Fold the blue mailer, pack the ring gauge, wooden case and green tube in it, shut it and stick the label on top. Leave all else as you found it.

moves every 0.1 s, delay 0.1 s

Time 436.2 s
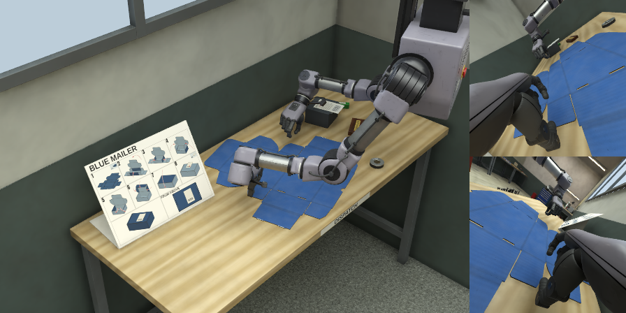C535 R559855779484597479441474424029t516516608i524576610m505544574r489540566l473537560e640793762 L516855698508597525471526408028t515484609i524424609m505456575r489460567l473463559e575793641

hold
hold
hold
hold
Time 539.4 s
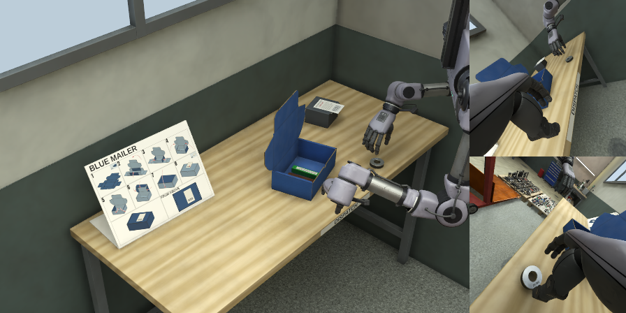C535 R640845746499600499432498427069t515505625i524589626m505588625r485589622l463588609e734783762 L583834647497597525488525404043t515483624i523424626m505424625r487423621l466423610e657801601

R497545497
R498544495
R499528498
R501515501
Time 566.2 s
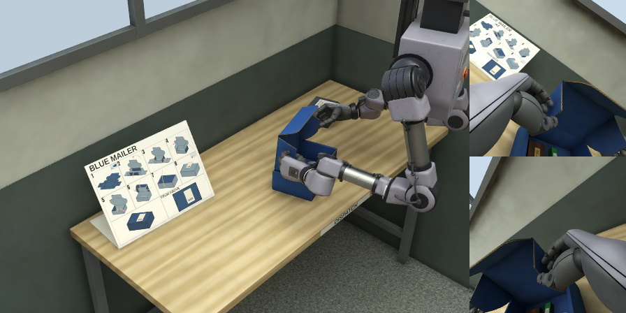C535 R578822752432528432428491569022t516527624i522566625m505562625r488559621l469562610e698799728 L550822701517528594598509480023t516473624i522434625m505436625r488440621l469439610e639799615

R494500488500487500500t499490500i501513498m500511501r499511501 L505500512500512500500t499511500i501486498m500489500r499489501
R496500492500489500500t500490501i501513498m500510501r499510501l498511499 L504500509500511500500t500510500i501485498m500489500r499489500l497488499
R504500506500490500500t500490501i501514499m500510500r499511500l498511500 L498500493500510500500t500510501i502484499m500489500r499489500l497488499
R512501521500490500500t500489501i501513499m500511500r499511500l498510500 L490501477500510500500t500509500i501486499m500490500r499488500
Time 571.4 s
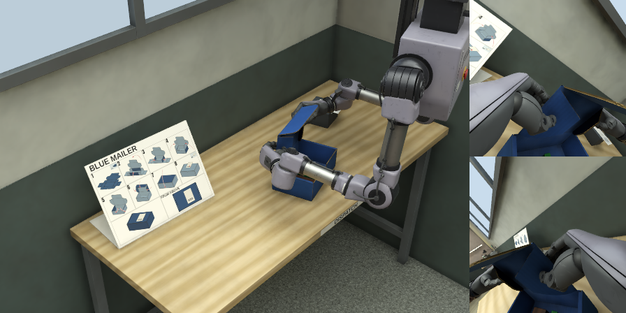C535 R563822757455528415411488544015t515532623i522562625m505562624r487567621l468567609e677803749 L538822711545528585586513451014t514468623i522439625m505440625r488438621l470442610e610802622

R511501514507496513500t500486500i501514500m500513500r499510501l498509500 L495501482506504513500t501512501i501487501m500486500r499490500l498489500
R512500518507495515500t500482501i502517500m500514501r499512501l498509500 L493500480507505515500t501516501i502483500m500486501r499489500l497484500
R512499520508495515500t499485501m500512501r499512501l498510500 L491500479508505515500t500514501i501487501m500489501r499489500l497486501
R504496515508496512500t500488501i501510501m500511501r499512500l498511500 L492500487506505513500t500511500i501490500m500490500r499489500l498488500
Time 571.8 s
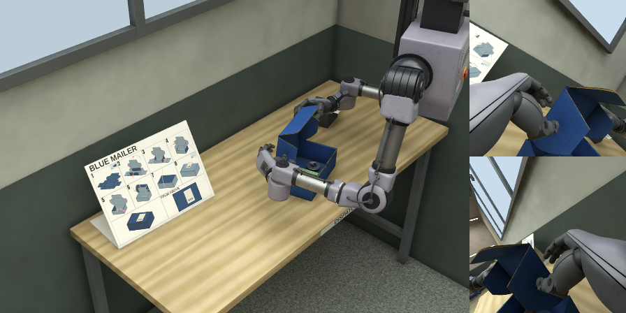C535 R568822764455528415413466535048t515515624i523579625m505577625r486580622l465579609e680799761 L535823703544528585578535448046t515484624i523422625m505424625r487425621l466427610e602799613

R494491508508496508500t500489500i501509500m500511500r499511500 L495500497504505511500t500510500i501492500m500490500r499489500l497488500
R482483507512496506500t500489500i501510500m500511500r499511500l498510498 L493501503502506512500t500510500i501491500m500489500r499489500l497487499
R473474511516497505500t500489500i501510500m500511500r499511500l498509497 L490503507501506515500t500511500i501490500m500489500r499489500l498489498
R469468512518498504500t500489500i501510500m500511500r499510500l498510496 L487505509500506517500t500511500i501489500m500489500r499489500l498491497
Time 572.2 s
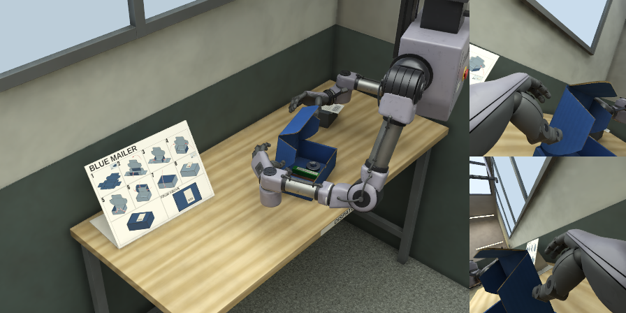C535 R563817768456536418415453525071t515503624i524590625m505589625r485593622l463590608e676799764 L533823703546532583567549444067t515495624i524413625m505412625r486412621l463412609e596798615

R472468509518499504500i501508500m500508500r499507500l499506498 L486506509499506517500t500510500i501490500m500490500r499491500l498492497
R478470505519498505500r500503500 L485508509499506517500t500506500r499494500l499493497
R484473500518497506500r500499500 L484508511499505517500t500502500
R489477488516495508500 L486509511498505517500
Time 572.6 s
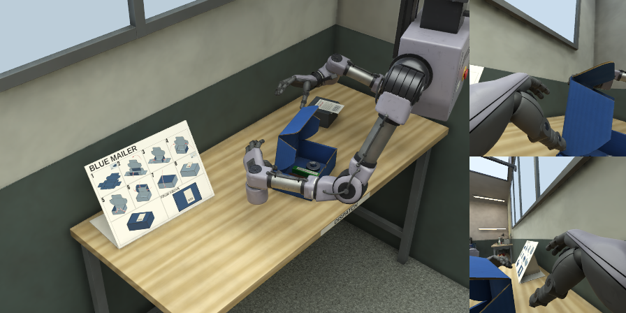C535 R552805772455555429418443508090t515494624i525599625m505599625r484601622l461598605e665798767 L526827707543543579547564439090t515506624i525401625m505401625r485402621l462405607e586797623

R491480475515492509500 L488511510498505518500
R491482463513491510500 L491512509498506517500
R489483457512490510500 L495513509497508515500
R488484451511489511500 L502514512495510515500
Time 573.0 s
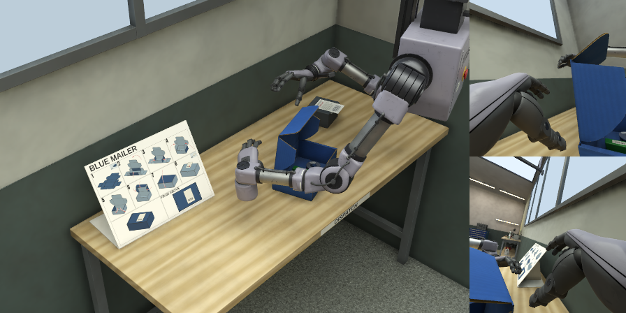C535 R548796760455563437427433485090t515494624i525599625m505599625r484600622l461598606e657799761 L522832711537555575524572435090t515506624i525401625m505401625r485401621l462406607e577794632

R488486451509490511500 L508515516494511514500
R491489459506492509500 L513517519494511513500
R493492469504494507500 L515517521494511512500
R496496484502496504500 L515517523494512512500
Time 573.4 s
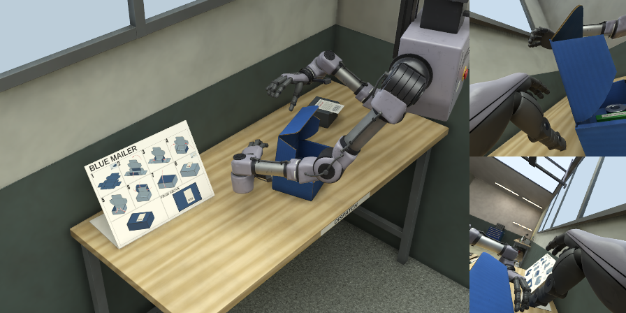C535 R542791740454565439441426466090t515494624i525599625m505599625r484600622l461598606e644800740 L526840719535569563495569427090t515506624i525401625m505401625r485401621l462406607e573791645

L516517524495512513500
L517516525496512514500
L517516523497512513500
L514513520498510511500
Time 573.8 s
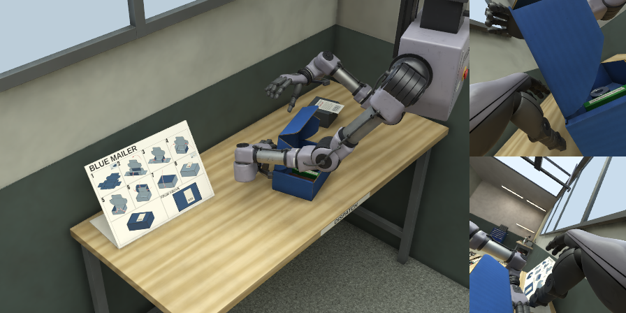C535 R542790738454564439443426465090t515494624i525599625m505599625r484600622l461598606e643800739 L533847728531578554472562427090t515506624i525401625m505401625r485401621l462406607e573789654

L510509515499507508500
L506506507500504504500
hold
hold
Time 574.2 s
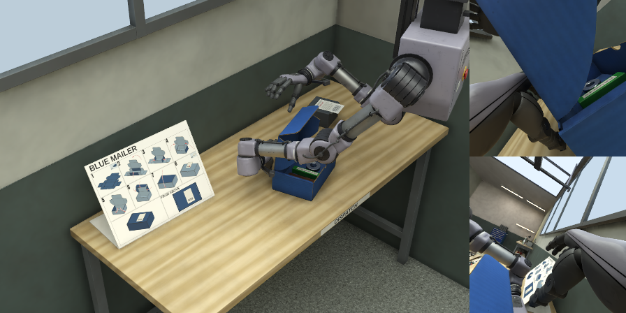C535 R542790739454564439443426465090t515494624i525599625m505599625r484600622l461598606e643800739 L537851733529581551459558430090t515506624i525401625m505401625r485401621l462406607e572786662

hold
hold
R502513497 L503501501
R506525494 L506502502
R517523490 L508503501
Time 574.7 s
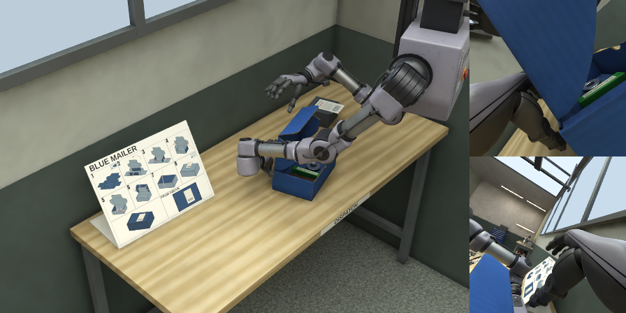C535 R542794738454564439443426465090t515494624i525599625m505599625r484600622l461598606e645801738 L537851733528581551459558430090t515506624i525401625m505401625r485401621l462406607e574787662

R525513488 L508503501
R528509486 L507503502
R527510486 L507502502
R526512487
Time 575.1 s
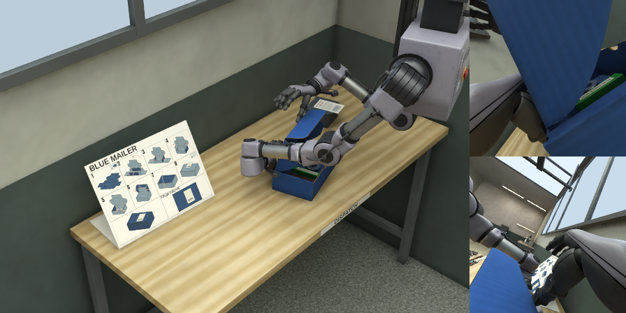C535 R553800732454564439443426465089t514495625i525599625m505599625r484600622l461598606e656803731 L541852734529581551459558430090t515506624i525401625m505401625r485401621l462406607e577789662

R525514487
R524516487
R524519488t503498500
R522522489t503497500
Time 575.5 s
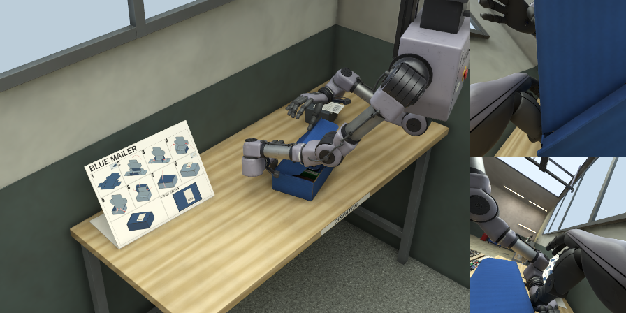C535 R562805727454564439443426465089t513496625i525599625m505599625r484600622l461598606e665803726 L541852734529581551459558430090t515506624i525401625m505401625r485401621l462406607e577789662

R520526490t503497499
R517531491t503497499
R515534493t503497499
R513531494
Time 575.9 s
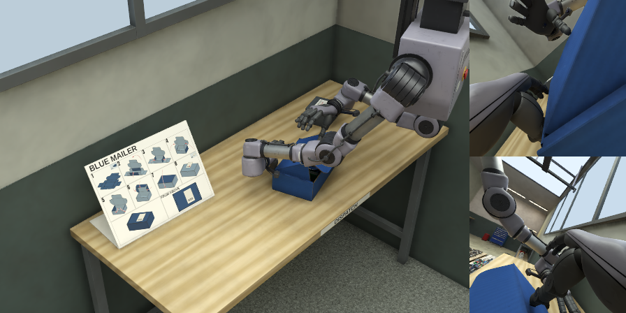C535 R571818722454564439443426465090t515495624i525599625m505599625r484600622l461598606e676803722 L541852734529581551459558430090t515506624i525401625m505401625r485401621l462406607e577789662

R511522495
R507498496t501497499
R506474497
R509460495t500498499
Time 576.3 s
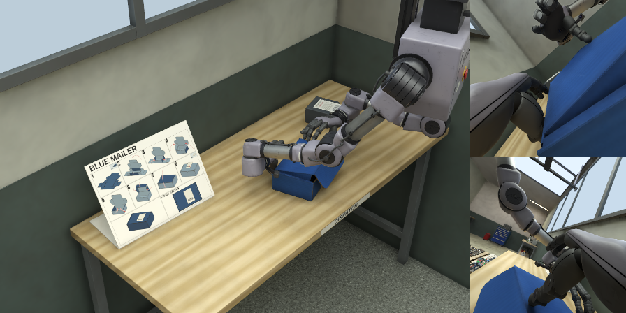C535 R575824720454564439443426465090t517494624i525599625m505599625r484600622l461598606e679802721 L541852734529581551459558430090t515506624i525401625m505401625r485401621l462406607e577789662

R513458493t499498500
R509473495t499500500
Rt499501501
Rt499502501
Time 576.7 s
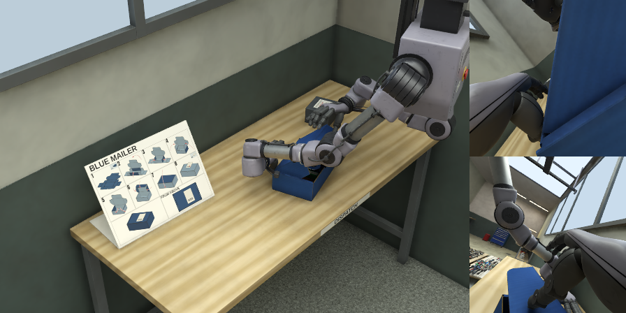C535 R579808718454565439443426465092t516492624i525599625m505599625r484600622l461598606e681801715 L541852734529581551459558430090t515506624i525401625m505401625r485401621l462406607e577789662

R500500500
Rt499502500
hold
hold
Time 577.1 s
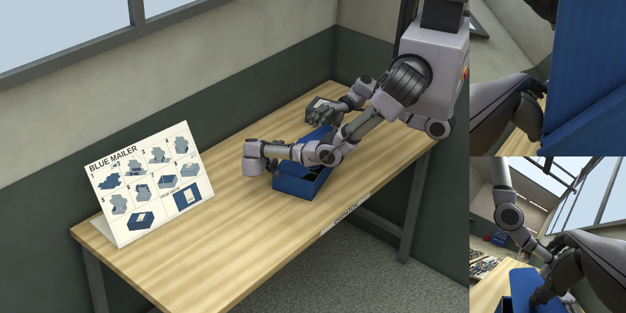C535 R579808718454564439443426465090t515495625i525599625m505599625r484600622l461598606e681801715 L541852734529581551459558430090t515506624i525401625m505401625r485401621l462406607e577789662

R498503501
R496506502t500499500
R495513502
R495519502t499499500
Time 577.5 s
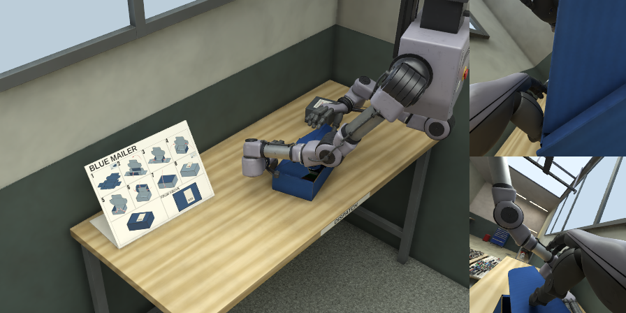C535 R578811719454564439443426465090t516494625i525599625m505599625r484600622l461598606e680801716 L541852734529581551459558430090t515506624i525401625m505401625r485401621l462406607e577789662

R494519503
R492516504t498500500
R491513505
R491511505t497500499
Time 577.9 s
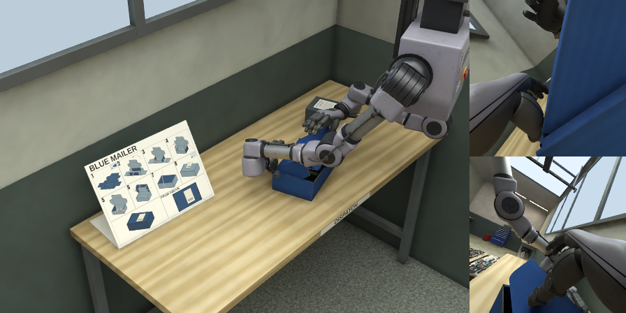C535 R575818720454564439443426465090t517494625i525599625m505599625r484600622l461598606e678802720 L541852734529581551459558430090t515506624i525401625m505401625r485401621l462406607e577789662

R494506503t496500499
hold
Rt495499500
Rt495499500 L500500500
R499501500t496503500i500497500m500499500r500499500l500499501
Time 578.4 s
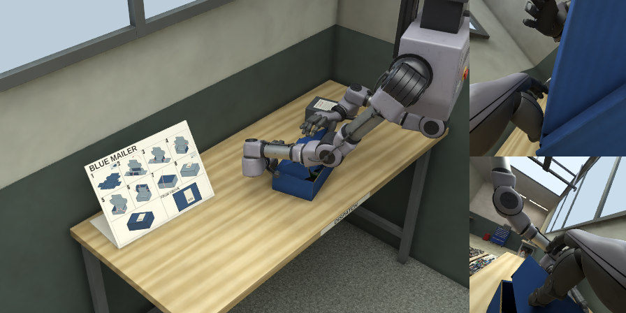C535 R574820721454564439442426465090t517495625i525599625m505599625r484600622l461598606e677803721 L541852734529581551459558430090t515506624i525401625m505401625r485401621l462406607e577789662

R501507500t498507500i499494500m500495500r500496500l501496502
R503514500t498510500i499491500m500492500r501492500l501494503
R505518499t498512500i499490500m500490500r501490500l502492503
R506521498t498511500i499490500m500489500r501489500l502491502
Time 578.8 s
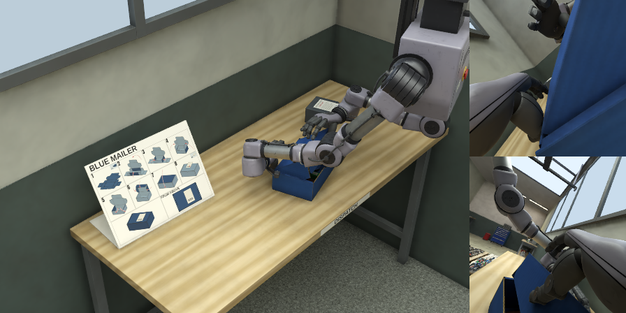C535 R575824721454565439442426465076t517502625i525591625m505593625r485594622l462593608e679803722 L541852734529581551459558430090t515506624i525401625m505401625r485401621l462406607e577789662

R507522498t498510500i499495500m500489500r501490500l502492501
R508521497t498503500i500495500m500495500r500496500l501494500
R514514494t498503500i500496500m500496500r500495500l501496500
R519508492t498505500i500496500
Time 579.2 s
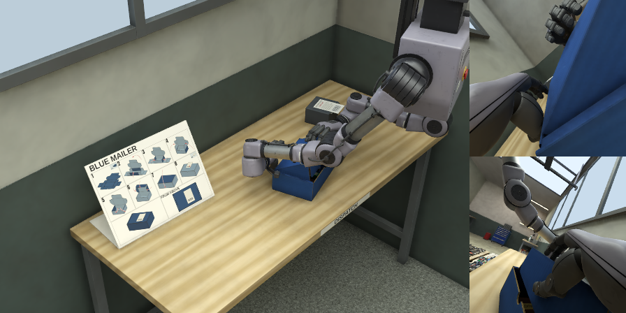C535 R578833720454564439443426465056t517512625i524583625m505582626r486584622l465582609e682802722 L541852734529581551459558430090t515506624i525401625m505401625r485401621l462406607e577789662

R516512494500499500500t498506499i500496500r501494500l501496500
R510520498t499506499i500496500m500496499r500495500l501496500
R504523502503502500500t499497500i500499500m500498500r500501500l500501500
R501522504506505500500i500501500m500497499
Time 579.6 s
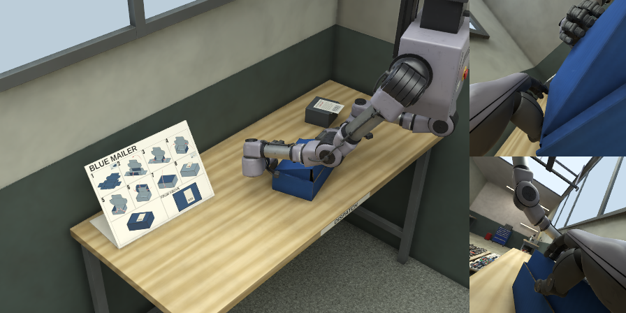C535 R584839718454564439443426465047t515518624i523579625m505582625r486578622l465578609e686802723 L541852734529581551459558430090t515506624i525401625m505401625r485401621l462406607e577789662

R501520502505504499500
R500517501
R499513501m500497500
R501510500m500497500
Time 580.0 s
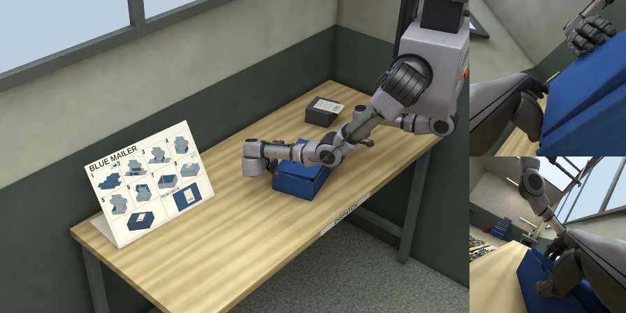C535 R584846719452568445441428463053t514513625i523580625m505582625r486581622l465581609e686801722 L541852734529581551460558430090t515506624i525401625m505401625r485401621l462406607e577789662

R500506500m500497500
R500502500
Rm500497500r500499499
Rr500499500
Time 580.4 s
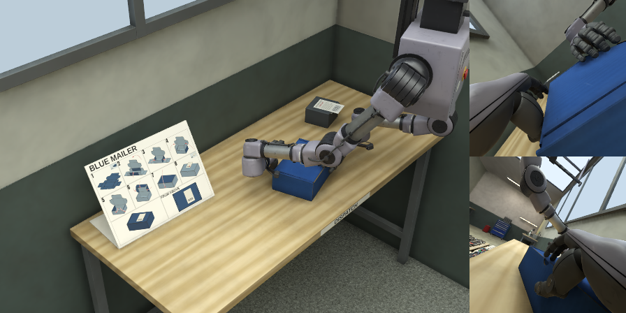C535 R584849719452568445441428463053t514513625i523580625m505580625r486581622l465581609e685802723 L541852734529581551459558430090t515506624i525401625m505401625r485401621l462406607e577789662

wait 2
R502486499 L494498497
R504472499 L488494493
R507465502m500501500 L486484486
R510466506m500502500 L488475480
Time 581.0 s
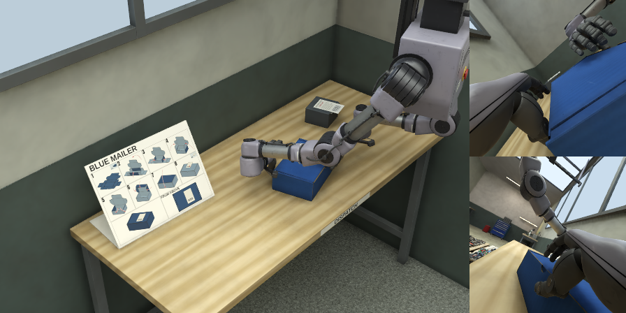C535 R585843719452568445441428463051t514513625i523580625m505578625r486580622l465581609e687801721 L539851732528581551459558430090t515506624i525401625m505401625r485401621l462406607e575788661

R512472508 L490470477
R509480506 L490469479
R504490503 L491473483500500500500
R500497501 L494481487
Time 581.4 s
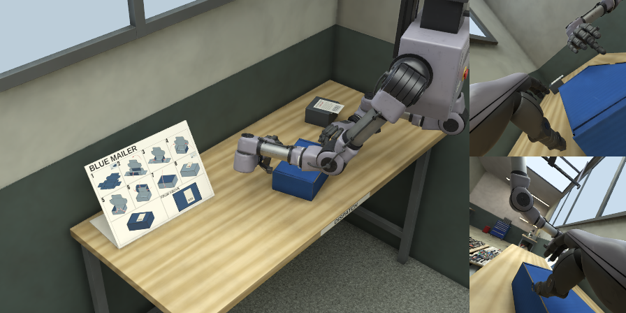C535 R590831721452568445441429463052t514513625i523580625m505580625r486580622l465581609e695799722 L533839724528581551459558429090t515506624i525401625m505401625r485401621l462406607e577792652

L497490493
L499497498
hold
hold
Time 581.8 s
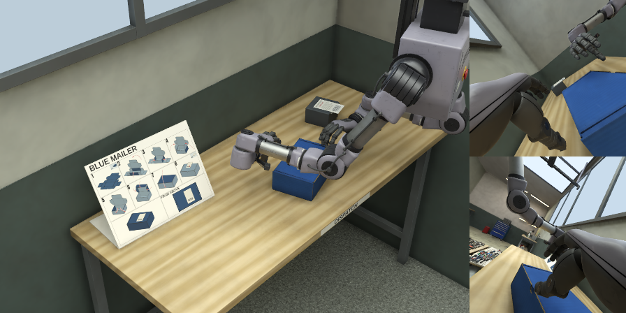C535 R590830721452568445441428463052t514513625i523580625m505580625r486580622l465581609e695799722 L532834720528581551459558429090t515506624i525401625m505401625r485401621l462406607e577793649

R500500512501503500500t501502500i500498500m500498500r500498500l500498500
R500500526502505500500t501505500i500495500m500495500r500495500l501495500
R501500540502507500500t500509500i499492500m500492500r501491500l502492500
R500500547503510500500t500505500i500495500m500495500r500495500l501495500
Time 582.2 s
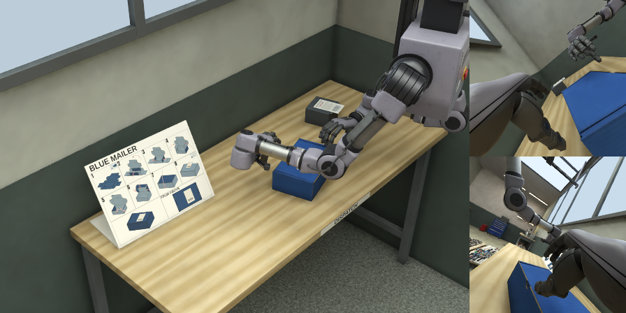C535 R590830729449569448439429465046t515516625i523577625m505577625r487577622l466578609e699799733 L532834720528581551459558429090t515506624i525401625m505401625r485401621l462406607e577793649

R500500551503511499500t500504500i500495500m500495500r500494500l501495500
R501500552503511499500t500504500i500496500m500496500l501496500
R500500552504510499500t500501500i500499500m500499500
R500501551504510499500t500508498i500496499m500498499
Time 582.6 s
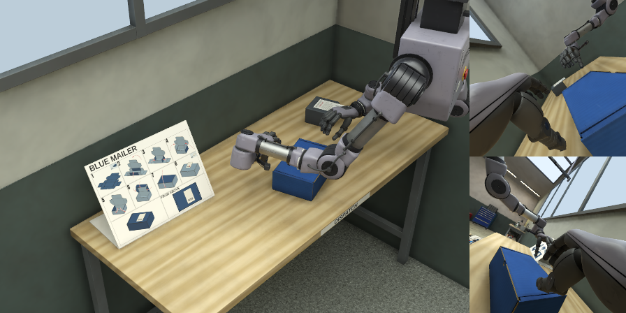C535 R590830749444571458434431471035t515521625i523571625m505571625r487570622l467572609e705795749 L532834720528581551459558429090t515506624i525401625m505401625r485401621l462406607e577793649

R500501551503511499500t500501500i500499500m500499500
R500500551503511499500t500505499i500498500
R500500551504510499500t501510498i500495499m500497499
R499500551504510499500t500499500i500501500m500500501
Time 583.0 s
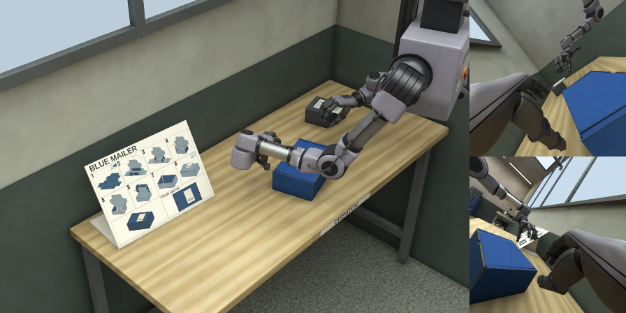C535 R591830775440575472428434479028t515526624i522568625m505569625r487569622l467570609e709785771 L532834720528581551459558429090t515506624i525401625m505401625r485401621l462406607e577793649

R499501550503510499500m500501500
R500501550503510499500i500503501
R500500551503510498500
R500500551503510498500
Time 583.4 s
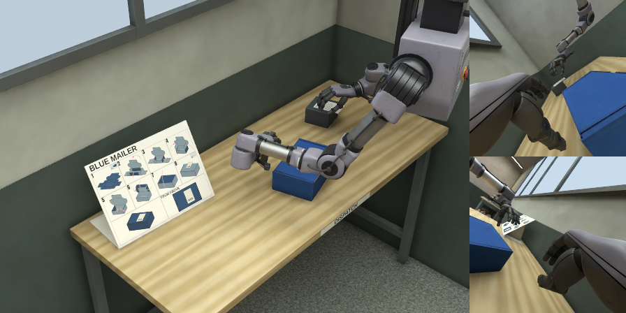C535 R591831797438577485424436487030t515525624i522569625m505570625r487569622l467570609e708779783 L532834720528581551459558429090t515506624i525401625m505401625r485401621l462406607e577793649

R499500541503508499500
R499500530502506499500
R500500516501504499500
hold
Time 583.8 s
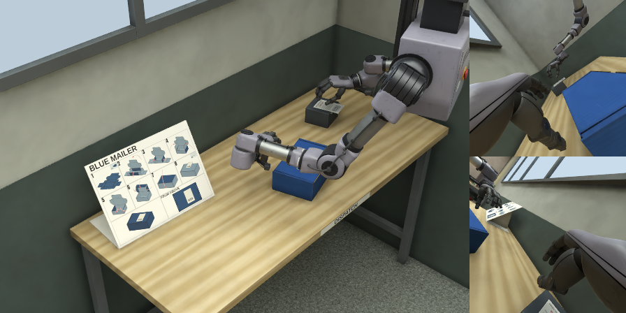C535 R591830813438578493422438493030t515525624i522569625m505570625r487569622l467570609e706776787 L532834720528581551459558429090t515506624i525401625m505401625r485401621l462406607e577793649

hold
hold
B499500499
R500500500 B499501490
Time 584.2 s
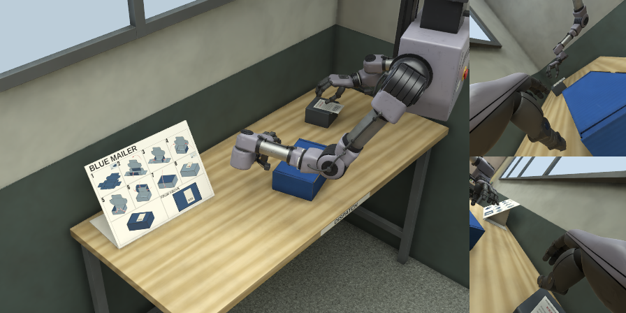C535 R591830814439579495422438494030t515525624i522569625m505570625r487569622l467570609e706776787 L532834720528581551459558429090t515506624i525401625m505401625r485401621l462406607e577793649

B498502473
B497503456
B497504444
L501500500 B497505440
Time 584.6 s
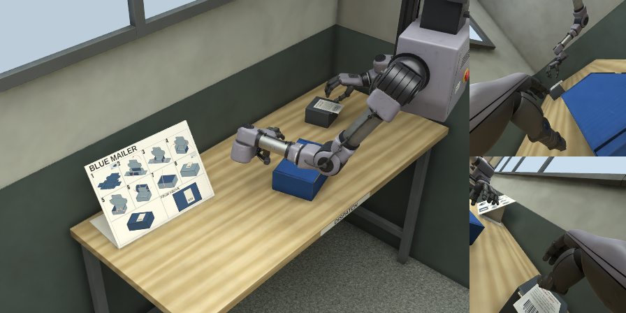C535 R608830819438579502421438503030t515525624i522569625m505570625r487569622l467570609e718776779 L538834732534581547451558435090t515506624i525401625m505401625r485401621l462406607e574793657

B497505444
B497504456
B498502473
hold
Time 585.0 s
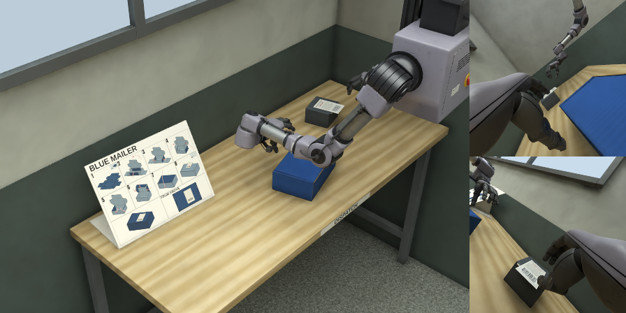C535 R626830822439579510422438513030t515525624i522569625m505570625r487569622l467570609e729776769 L545834745540581542443558441090t515506624i525401625m505401625r485401621l462406607e572793664

hold
hold
hold
hold
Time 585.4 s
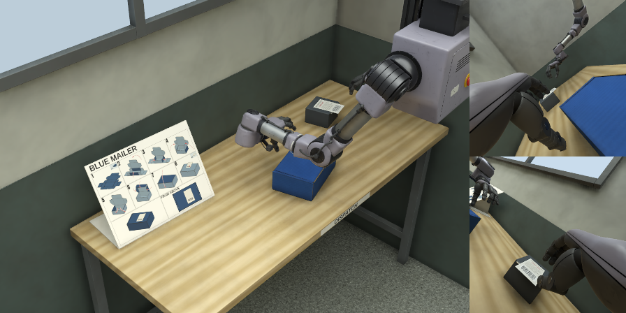C535 R627831822439579510423438514030t515525624i522569625m505570625r487569622l467570609e731776767 L546834745540581542443558442090t515506624i525401625m505401625r485401621l462406607e572793665

R497515500501500507500
R494528501502500513500
R489529501502500515500
R486524502502500513500
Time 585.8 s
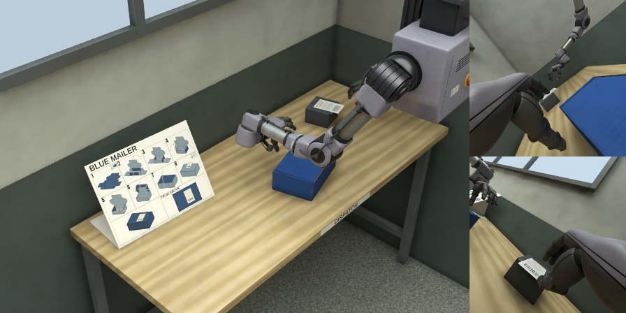C535 R624839822428569512432427512030t515525624i522569625m505570625r487569622l467570609e722784765 L546834745540582542443558442090t515506624i525401625m505401625r485401621l462406607e572793665

R483520502502500509500
R481516502501500505500
R477512503
R476508504
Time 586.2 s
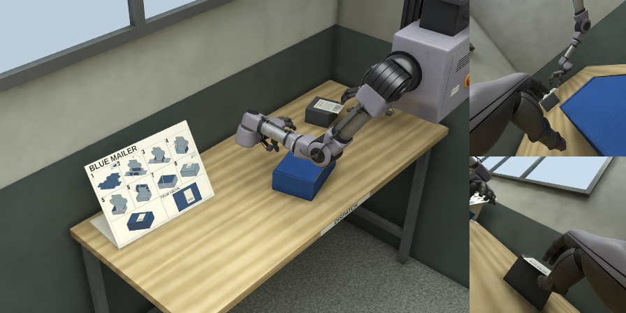C535 R615846824422561513440421511030t515525624i522569625m505570625r487569622l467570609e707791765 L546834745540581542443558442090t515506624i525401625m505401625r485401621l462406607e572793665

R484504502
hold
hold
R501500501
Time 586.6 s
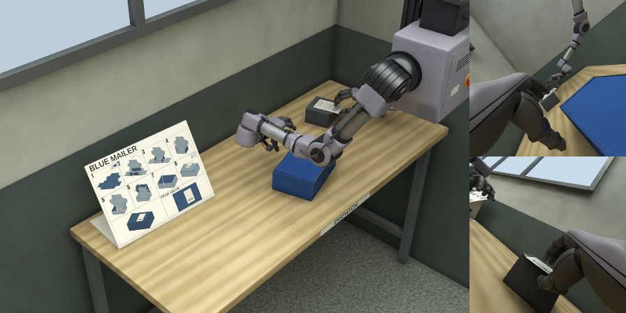C535 R611847824422561513440421511030t515525624i522569625m505570625r487569622l467570609e703792765 L546834745540581542443558442090t515506624i525401625m505401625r485401621l462406607e572793665

hold
Rt500501500i500498500m500499500r500498500l500498500
Rt500504500i499495500m500496500r501494500l501495500
Ri499495500
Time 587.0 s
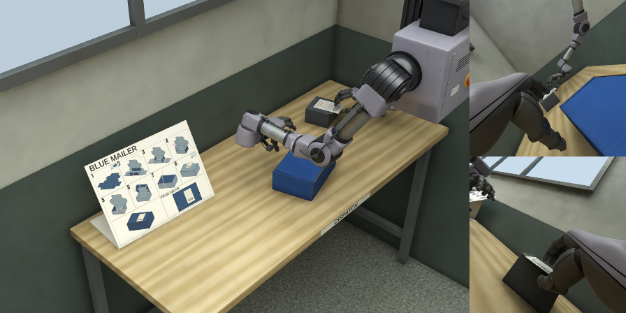C535 R611847824422561513440421511029t515525624i522568625m505569625r487568622l467569609e703792765 L546834745540581542443558442090t515506624i525401625m505401625r485401621l462406607e572793665

Rt500504500i499494500m500496500r501494500l501495500
Rt500503501i499494500m500496501r501494500l501495500
Rt500503500i499494499m500496500r501494500l501495500
Rt500504500i499494500m500495500r501494500l501495500
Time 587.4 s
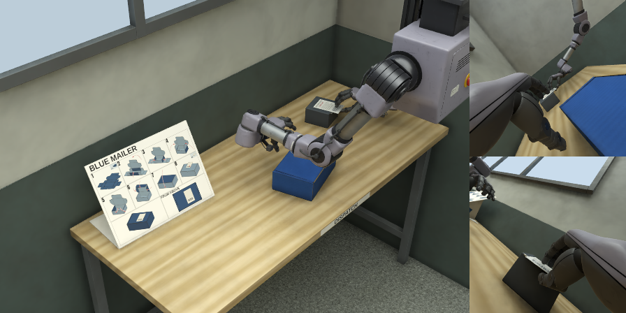C535 R611847824422561513439421511017t515530625i522560625m505563626r488559622l469562609e703792765 L546834745540581542443558442090t515506624i525401625m505401625r485401621l462406607e572793665

Rt500505500i500495500m500494500r501494499l501495500
Ri500495500m500495500r501494499l501494500
Rt500504500i499494500m500495500r500495500l501494500
Rt500505500i500497500m500494500
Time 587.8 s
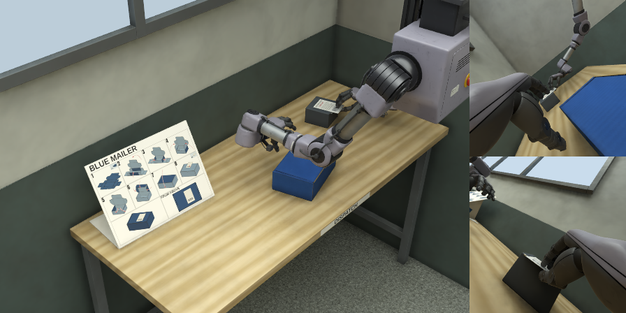C535 R611847824422561513440421511007t515534625i521554626m505557625r489552622l470555610e703792765 L546834745540581542443558442090t515506624i525401625m505401625r485401621l462406607e572793665

Rt500501500i500500499m500495500
Rt500504499i500495499m500500499r500498500l501497500
Rt501508497i499493498m500499498r500496499l501496500
Rt501510497i499492498r500497499
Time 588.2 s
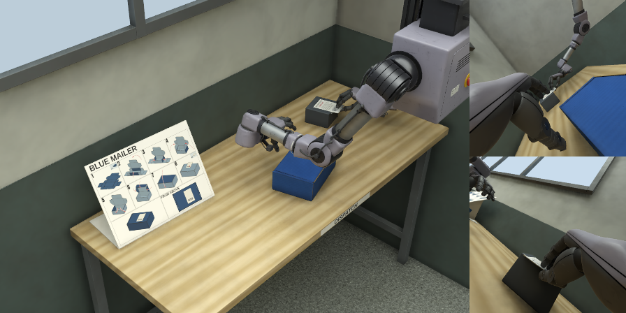C535 R611847824422561513440421511004t515535625i521553626m505555625r489551622l471551610e703792765 L546834745540581542443558442090t515506624i525401625m505401625r485401621l462406607e572793665

R499497500
R500493499m500499500
R500488499t501509497
R501482499t501509497i499493497m500498499
